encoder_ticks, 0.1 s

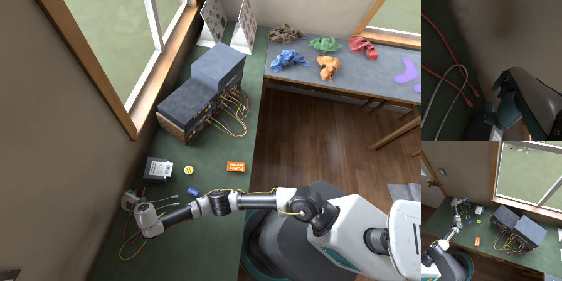R joints 42 45 57 -8 -76 15, 448 -735 92, -43 -39 -82, 67 -74 0, 11, tips 18 28 106, 18 66 108, 6 43 74, -10 40 66, -21 39 60. Torso joints 245. Base. Camera 378 -356 1054, -37 -30 -88, -68 73 3
2526,2557,2699,1954,1181,2214,11,18,28,106,18,66,108,6,43,74,-10,40,66,-21,39,60,245,0,0,2048

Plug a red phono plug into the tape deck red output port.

2515,2555,2689,1956,1200,2227,11,17,28,106,18,66,108,6,44,74,-10,40,66,-21,39,60,245,0,0,2048
